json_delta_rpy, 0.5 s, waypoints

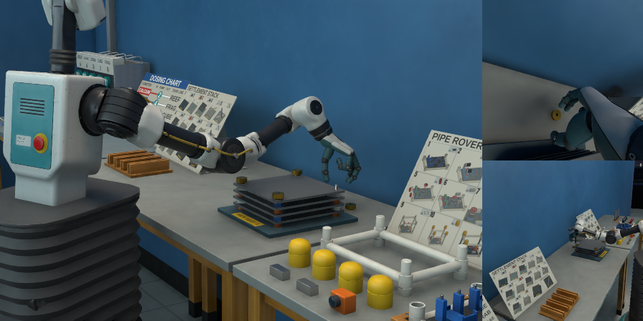R 665 -461 91, -7 2 -100, 60 -80 -5, 49, tips 15 15 124, 24 79 126, 6 79 125, -10 40 66, -22 39 59. Base. Camera -1244 -1319 615, 83 52 -22, 53 -85 0

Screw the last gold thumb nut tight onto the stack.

{"arm": {"position": {"x": 4.5, "y": -41.9, "z": -34.5}, "rotation": {"roll": -0.7, "pitch": -4.1, "yaw": 18.6}, "thumb": {"thumb_x": -0.4, "thumb_y": -0.5, "thumb_z": 0.0}, "index": {"index_x": 0.1, "index_y": -0.6, "index_z": 0.1}, "middle": {"middle_x": 0.2, "middle_y": -0.2, "middle_z": -0.1}, "ring": {"ring_x": -0.1, "ring_y": 0.0, "ring_z": -0.6}, "little": {"little_x": 0.5, "little_y": 0.8, "little_z": -0.6}}}
